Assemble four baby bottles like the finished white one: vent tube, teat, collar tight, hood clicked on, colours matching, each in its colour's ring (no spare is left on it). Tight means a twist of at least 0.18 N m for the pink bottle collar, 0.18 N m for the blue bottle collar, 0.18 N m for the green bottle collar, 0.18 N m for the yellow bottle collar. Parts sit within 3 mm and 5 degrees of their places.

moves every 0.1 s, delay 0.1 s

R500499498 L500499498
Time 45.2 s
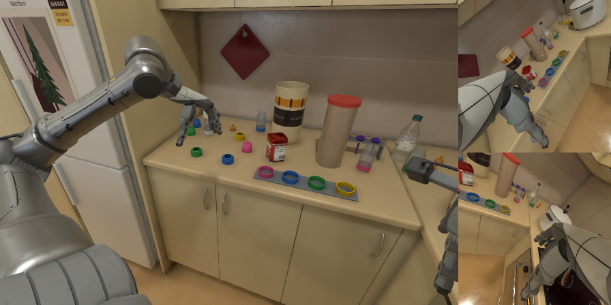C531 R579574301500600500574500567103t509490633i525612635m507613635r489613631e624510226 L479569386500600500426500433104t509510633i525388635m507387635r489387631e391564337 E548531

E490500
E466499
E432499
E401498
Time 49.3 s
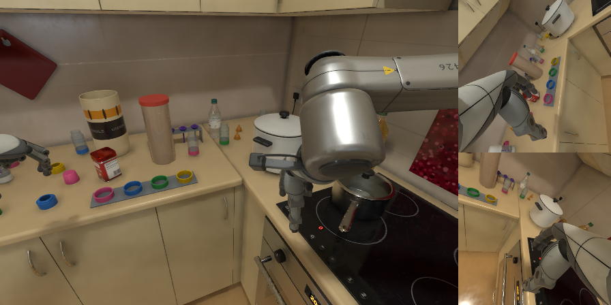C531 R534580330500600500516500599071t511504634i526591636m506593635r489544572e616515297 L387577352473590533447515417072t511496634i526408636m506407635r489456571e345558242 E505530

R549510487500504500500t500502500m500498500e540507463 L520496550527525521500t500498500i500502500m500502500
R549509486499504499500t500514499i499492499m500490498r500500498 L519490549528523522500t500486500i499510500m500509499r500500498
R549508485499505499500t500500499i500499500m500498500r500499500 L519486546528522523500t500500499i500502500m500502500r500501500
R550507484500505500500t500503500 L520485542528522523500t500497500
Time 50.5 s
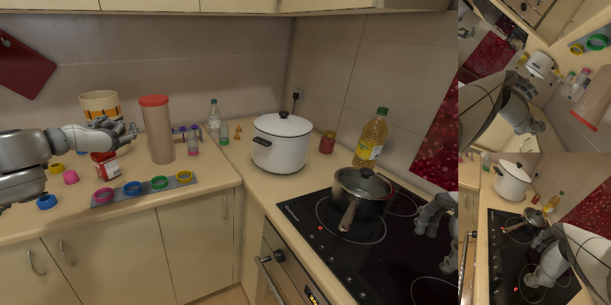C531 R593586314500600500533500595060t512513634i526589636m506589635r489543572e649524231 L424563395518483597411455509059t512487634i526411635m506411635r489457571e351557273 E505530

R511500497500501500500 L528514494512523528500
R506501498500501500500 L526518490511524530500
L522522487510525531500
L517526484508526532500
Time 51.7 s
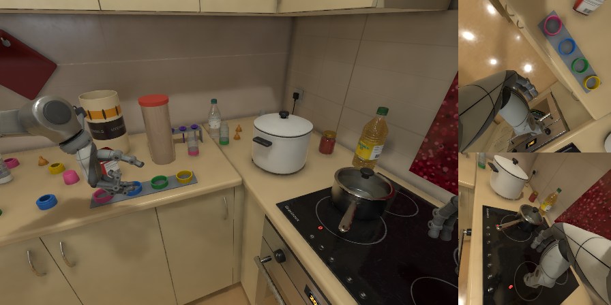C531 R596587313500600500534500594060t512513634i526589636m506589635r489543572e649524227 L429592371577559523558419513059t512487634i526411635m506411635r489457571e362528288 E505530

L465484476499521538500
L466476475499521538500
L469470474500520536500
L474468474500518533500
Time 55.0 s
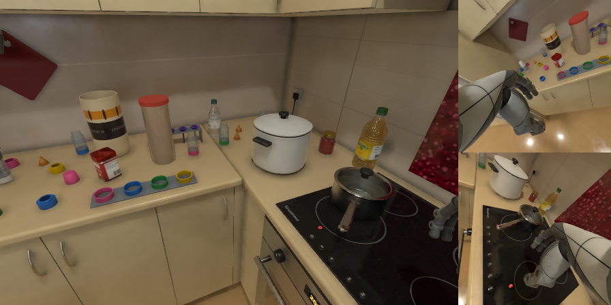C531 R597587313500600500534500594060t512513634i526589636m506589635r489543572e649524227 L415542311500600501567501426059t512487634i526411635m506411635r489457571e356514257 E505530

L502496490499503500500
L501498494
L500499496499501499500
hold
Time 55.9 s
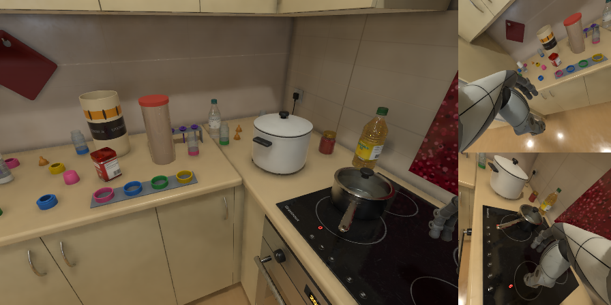C530 R597587313500600500534500594060t512513634i526589636m506589635r489543572e649524228 L415541308500600500564500423059t512487634i526411635m506411635r489457571e355515256 E505530

B521512513
B528516517
B534520521
B540524525
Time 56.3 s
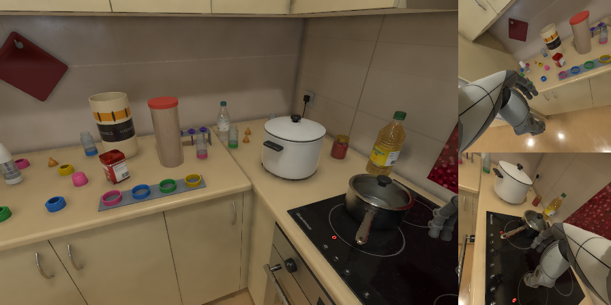C530 R596587313500600500534500594060t512513634i526589636m506589635r489543572e648524231 L415541309500600500564500423059t512487634i526411635m506411635r489457571e354515257 E505530

B545527529
B549529532
B553531534
B556534536
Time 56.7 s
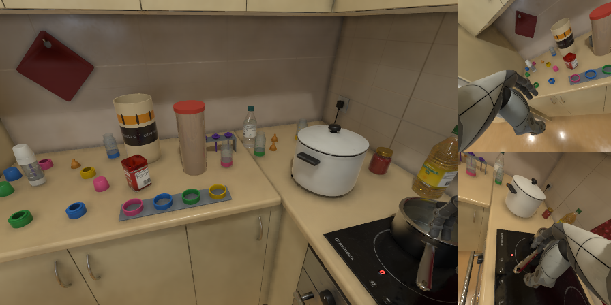C530 R597587313500600500534500594060t512513634i526589636m506589635r489543572e647524233 L415541309500600499564500423059t512487634i526411635m506411635r489457571e353515258 E505530

B558535537
B559536538
B560536538
B559535537
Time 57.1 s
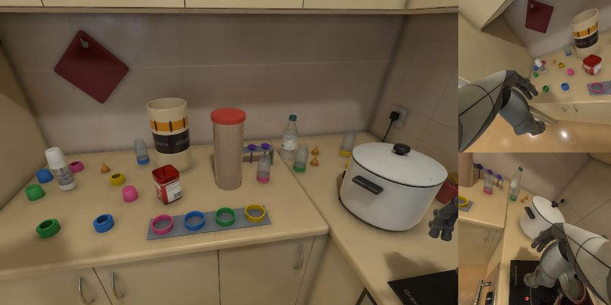C531 R596587313500600500534500594060t512513634i526589636m506589635r489543572e647524232 L415541308500600499564499423059t512487634i526411635m506411635r489457571e353515257 E505530

B557534537
B554533535
B551531533
B547528530
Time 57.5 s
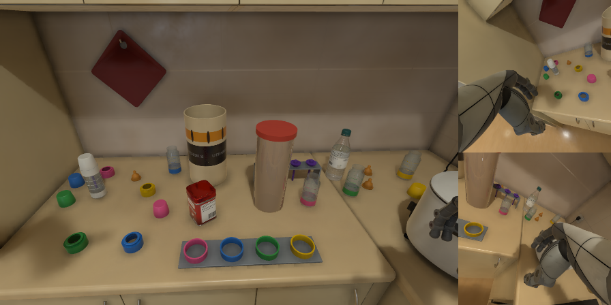C531 R597587312500600500534500594060t512513634i526589636m506589635r489543572e648524230 L415541308500600499564499423059t512487634i526411635m506411635r489457571e354515256 E505530

B543525527
B537522524
B531518520
B524514515
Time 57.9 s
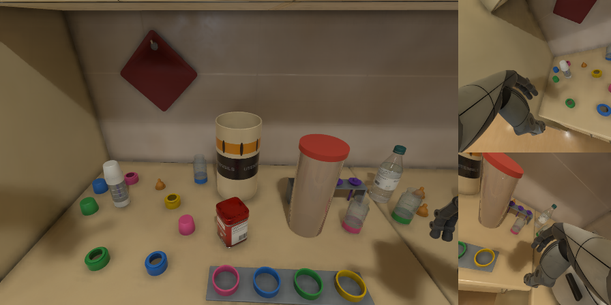C531 R597587312500600500534500594060t512513634i526589636m506589635r489543572e649524228 L415541308500600499564499423059t512487634i526411635m506411635r489457571e355515255 E505530

B517510511
B510506506
hold
hold
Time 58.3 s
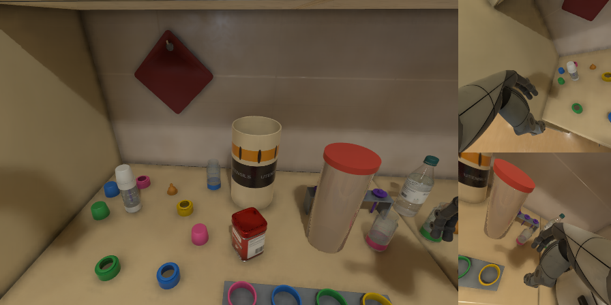C531 R597586312500600500534500594060t512513634i526589636m506589635r489543572e650524225 L415541308500600499564499423059t512487634i526411635m506411635r489457571e356515255 E505530

hold
hold
hold
hold
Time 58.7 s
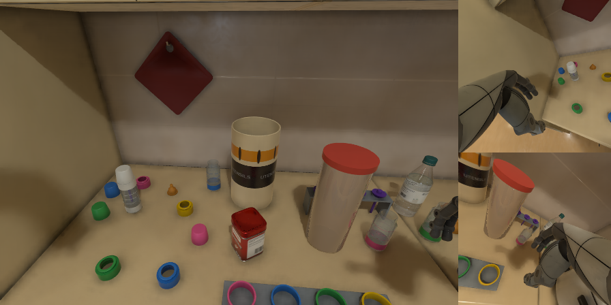C530 R597587313500600500534500594060t512513634i526589636m506589635r489543572e649524227 L415541308500600500564500423059t512487634i526411635m506411635r489457571e355515256 E505530

hold
hold
E499500
E487511
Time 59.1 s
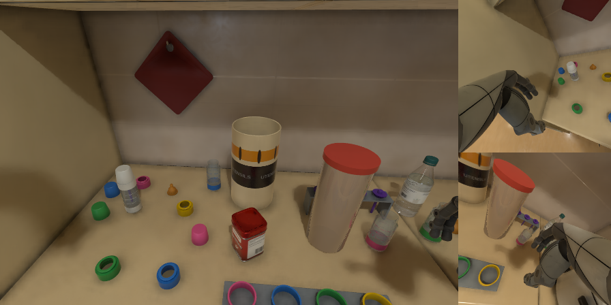C531 R597587312500600500534500594060t512513634i526589636m506589635r489543572e649524227 L415541308500600499564499423059t512487634i526411635m506411635r489457571e356515256 E505530

E467531
E449547
E450547
hold
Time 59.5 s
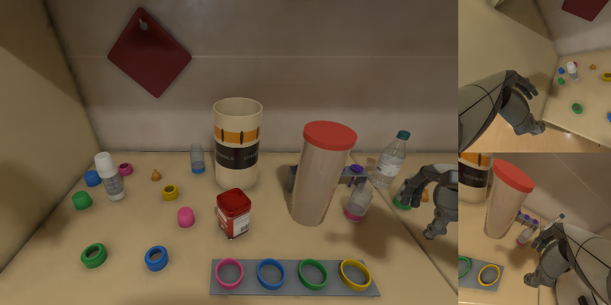C538 R583584326500600500520500598060t512513634i526589636m506589635r489543572e648521249 L405538296500600499575499433059t512487634i526411635m506411635r489457571e353512236 E497538

hold
hold
hold
hold
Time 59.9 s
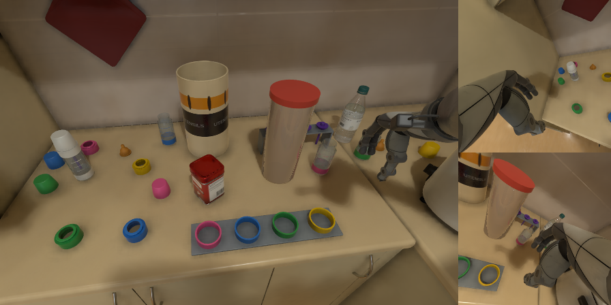C542 R575582334500600500512500599060t512513634i526589636m506589635r489543572e646520262 L399537289500600499580499440059t512487634i526411635m506411635r489457571e353510225 E492542

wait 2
R504498505500504500500
R509497512500509500500
R515499520500512500500
R521502528500514500500
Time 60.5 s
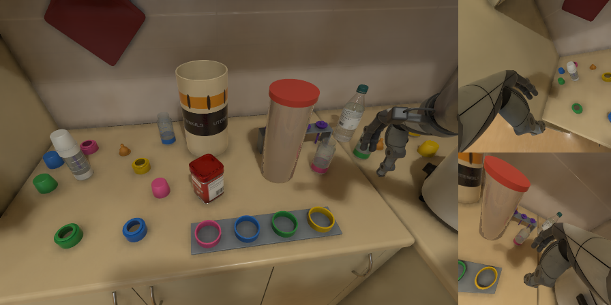C542 R578581338499600500521500598060t512513634i526589636m506589635r489543572e645520265 L399537289500600500580499440059t512487634i526411635m506411635r489457571e353510225 E492542

R525504534500516500500
R528506538501518499500
R529508540501518499500
R529509540501517499500
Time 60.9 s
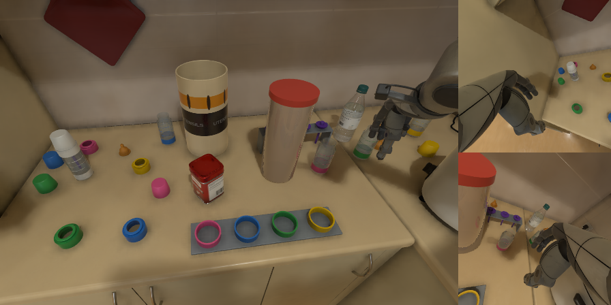C543 R589584353499600499544501590060t512513634i526589636m506589635r489543572e643521274 L399537289500600500580499440059t512487634i526411635m506411635r489457571e353510224 E492542

R529509540501516499500
R528509540501516499500
R528509541501517499500
R528510541501517499500e486506532
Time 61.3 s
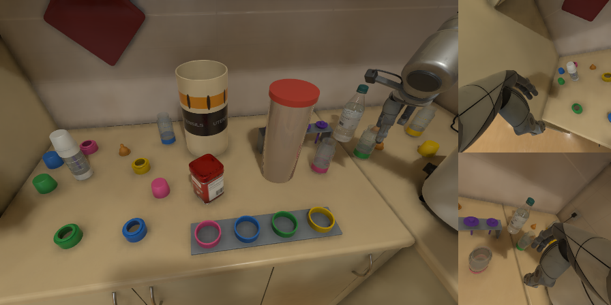C543 R601588372499600499565501576060t512513634i526589636m506589635r489543572e639525286 L399537289500600500580500440059t512487634i526411635m506411635r489457571e353510224 E492542

R527510541501516499500
R525508540502515499500
R522509534501514499500
R518509527501512499500
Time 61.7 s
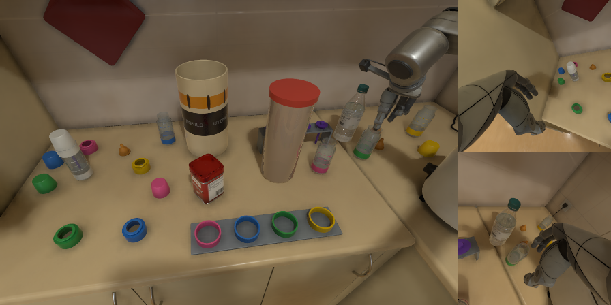C543 R613593389499600499582501558060t512513634i526589636m506589635r489543572e632528299 L399537289500600500580499440059t512487634i526411635m506411635r489457571e353510224 E492542

R512509518502509499500
R507508511502506499500
R503506504501503499500
R500504500
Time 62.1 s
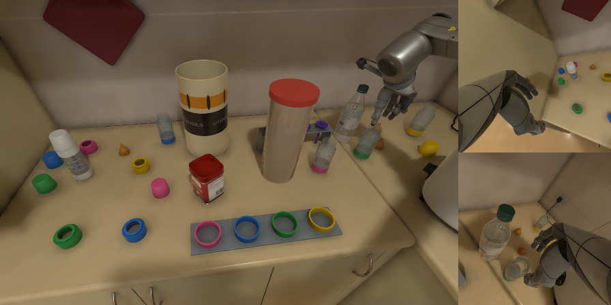C543 R618597397499600500588501547060t512513634i526589636m506589635r489543572e629531305 L399536289500600500580499440059t512487634i526411635m506411635r489457571e353510224 E492542

R500502499
hold
hold
R499499499
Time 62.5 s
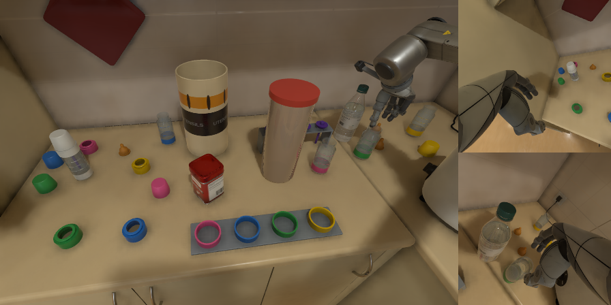C543 R618598397500600500588500547060t512513634i526589636m506589635r489543572e629531305 L399536289500600499580499440059t512487634i526411635m506411635r489457571e353510224 E492542

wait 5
R499498500
hold
R499499499
hold
hold
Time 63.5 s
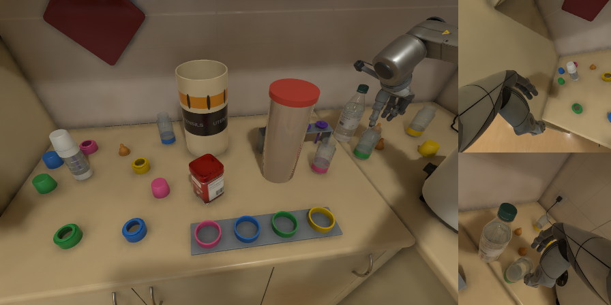C543 R618598397500600500588500547060t512513634i526589636m506589635r489543572e629531305 L399537289500600499580499440059t512487634i526411635m506411635r489457571e353510224 E492542

R500507497
R500515496
R500518497
R500518498t500502500i500498500m500498500
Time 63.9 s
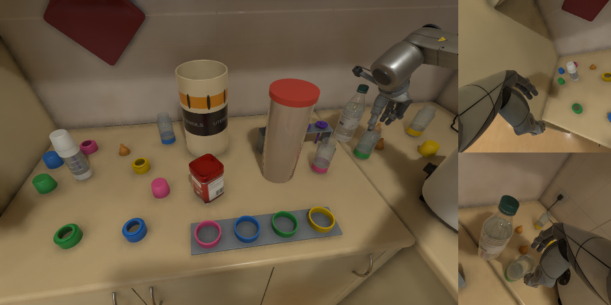C543 R618604397500600500588500547060t512513634i526589636m506589635r489543572e629533306 L399536289500600500580499440059t512487634i526411635m506411635r489457571e353510224 E492542

R500514498t501505500i500495500m500495500
R500509498t501505500
Rt501505500i500495500m500495500
Rt501504500i500495500m500495500
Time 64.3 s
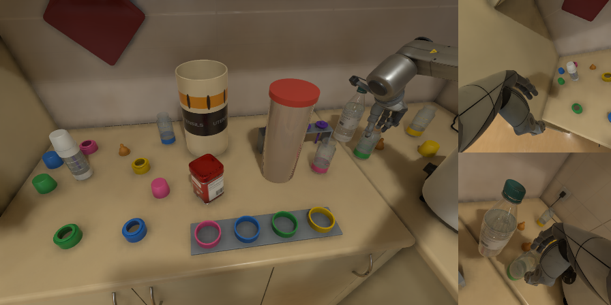C543 R618609396500600500588500547050t513518634i526584636m506584635r489543572e629535306 L399536289500600499580499440059t512487634i526411635m506411635r489457571e353510224 E492542

Rt501504500i500495500m500495500
Rt501504500i500494500m500495500
R500499499t501504500i500494500m500495500
Rt501504500i500494500m500495500
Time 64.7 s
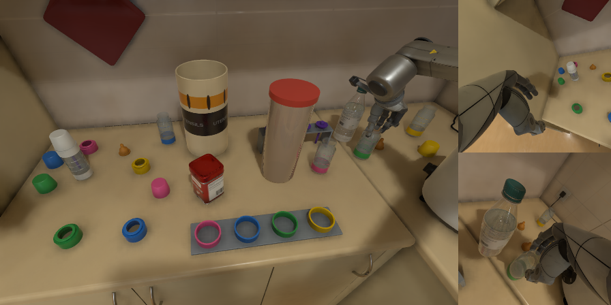C543 R618609396500600500588500547039t514522634i526577636m506577635r489543572e629535306 L399536289500600499580499440059t512487634i526411635m506411635r489457571e353510224 E492542

Rt500499500i500499500m500495500
Rm500498500
Rt501509499i499495499m500497499r500500499
Rt502517497i499492498m500495498r500500497
Rt501512498i500494499m500497499
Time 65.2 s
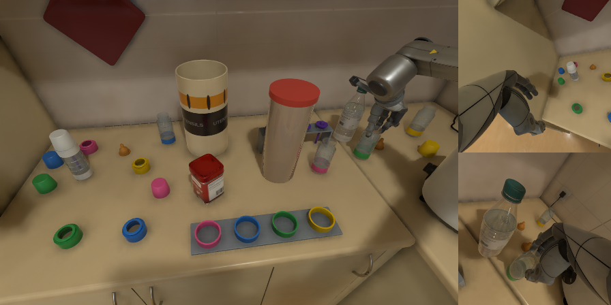C543 R618608396500600500588500547036t514523634i525575636m506575636r489544570e629535306 L399537289500600499580499440059t512487634i526411635m506411635r489457571e353510224 E492542

Rt501512498i499494499m500495498r500500497
R500498499t501515497i499492498m500493497r500500497
R500491498t501514497r500500497
R499484496500498500500t501514497m500494498r500500497
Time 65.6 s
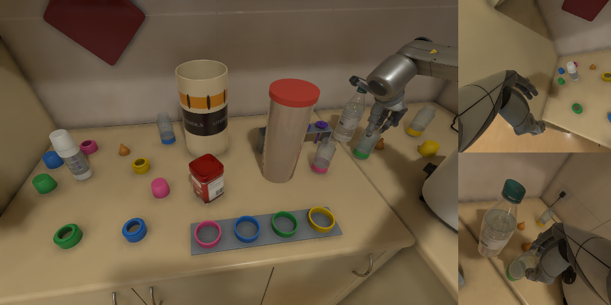C543 R618607396500600500588500547035t514523634i526575636m506574635r489544566e629534306 L399537289500600499580499440059t512487634i526411635m506411635r489457571e353510224 E492542

R493479487500494500500t501514497r500501497
R487477477500491500500t501514497r500501497
R479479468500489500500t501515497i499491498r500501497
R472484461500488500500t501517496i499490498m500493498r500501497
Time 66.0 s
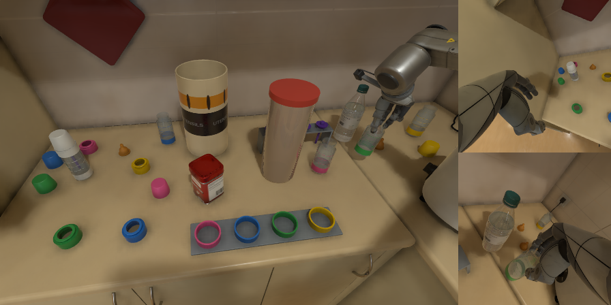C543 R612598388500600501582499558034t514524634i526575636m506574635r489545563e634529298 L399536289500600499580499440059t512487634i526411635m506411635r489457571e353510224 E492542

R467490459499489500500t501519495i498489497m500492497
R464493461499490501500t501520495r500501499
R462495462499491501500t501519495i498488497m500491497r500501499
R461497462499492501500t501519495e500493496
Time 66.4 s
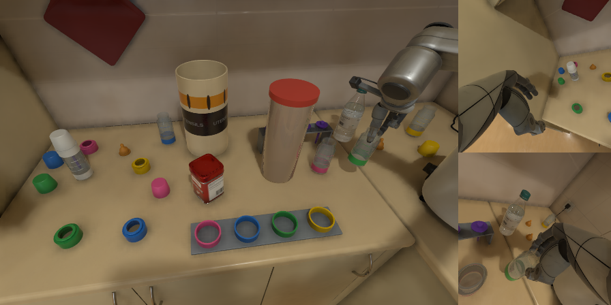C543 R597595371500600501571499570034t514524634i526575636m506574635r489546561e638526290 L399537289500600499580499440059t512487634i526411635m506411635r489457571e353510224 E492542

R460498463499492500500t501519495e498494501
R460498464499493500500t501519495e495495506
R459499465499493501500t501519495
R458498467499493501500t501519495
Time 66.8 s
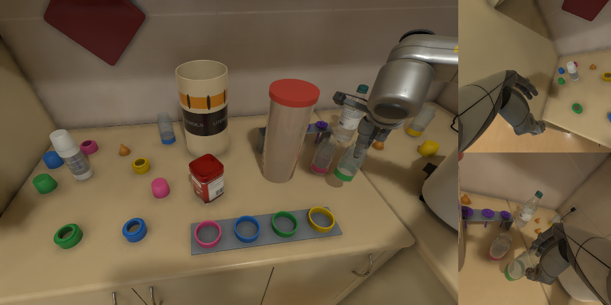C543 R580595355500600501563499578034t514524634i526575636m507574635r489546560e636524291 L399537289500600499580499440059t512487634i526411635m506411635r489457571e353510224 E492542

R457499468498493500500t501519495
R456499468498493500500t501519495
R455499468499493500500t501519496
R455499469500492501500t501519496
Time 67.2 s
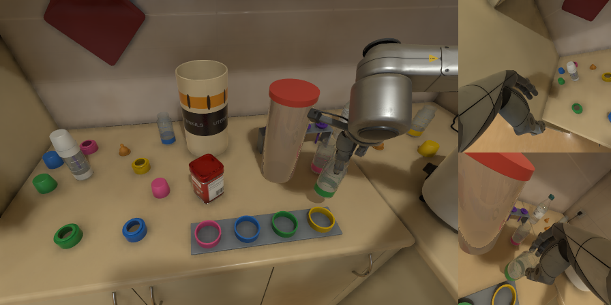C543 R561594341500600501555499584034t514524634i526575636m507574635r489546560e629523302 L399537289500600499580499440059t512487634i526411635m506411635r489457571e353510224 E492542

R455500470499491501500t501519496
R456500472499491500500t501520495e460497539
R460501476499492500500t501520495
R466504481499493500500t501520495
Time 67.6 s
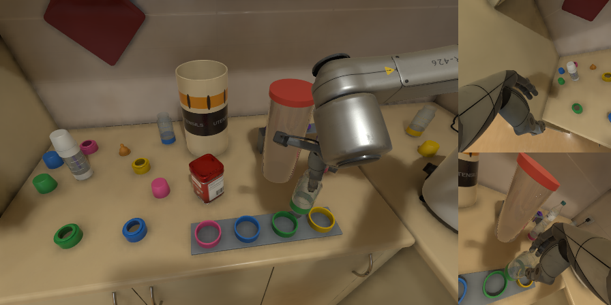C543 R542595330500600501543499590034t514524634i526575636m507574635r489546560e613523318 L399537289500600499580499440059t512487634i526411635m506411635r489457571e353510224 E492542

R477507487499494500500t501520495
R488509492499496501500t501516496i498490497m500493498
R496508496500498501500t501514497i498491498m500494498
R500506498t500513498m500495499
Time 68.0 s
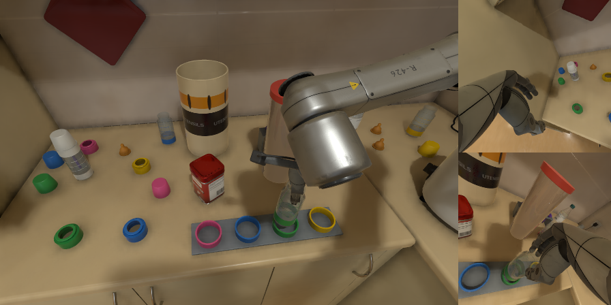C543 R535598326500600500538500593034t514524634i526575635m506574635r489546560e605525325 L399537289500600499580499440059t512487634i526411635m506411635r489457571e353510224 E492542

Rt500514497i499492498
Rt500514498
Rt501514497
Rt500514497
R501500499t500514497m500495498
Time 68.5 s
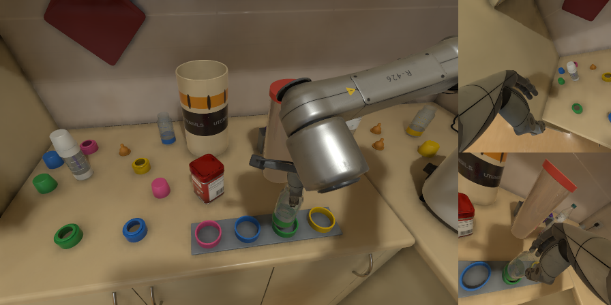C543 R535599326500600500537500593034t514524634i526575635m506574635r489546560e605526325 L399537289500600500580499440059t512487634i526411635m506411635r489457571e353510224 E492542

Rt500514497
Rt500514497i499491498
Rt500514497
Rt500514497
R502500499t500514497
Rt500514497
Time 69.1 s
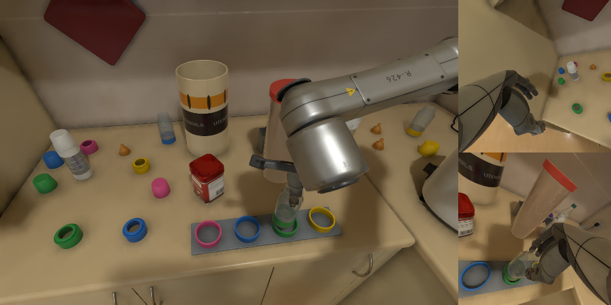C543 R536599326500600500537500593034t514524634i526575635m507574635r489546560e605526325 L399537289500600499580499440059t512487634i526411635m506411635r489457571e353510224 E492542

Rt500514497
Rt500514497
Rt500514497
R500500499500500499500t500514497
R499503498500500496500t500514497e488494507
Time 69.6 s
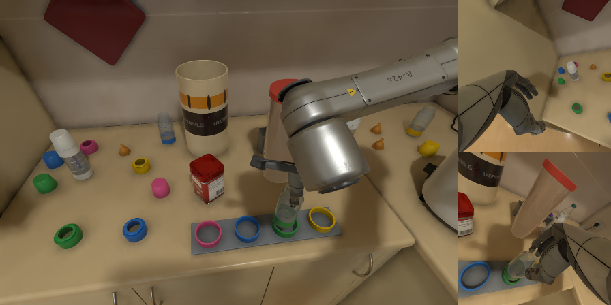C543 R536600326500600500537500593034t514524634i526575635m507574635r489546560e605526325 L399537289500600499580499440059t512487634i526411635m506411635r489457571e353510224 E492542

R499505498499500494500t500514497e480490508
R499504499500500495500t501515497m500494498e484493507
R500504499t501515497e491497504
R501505499t500514497m500495498e496498502
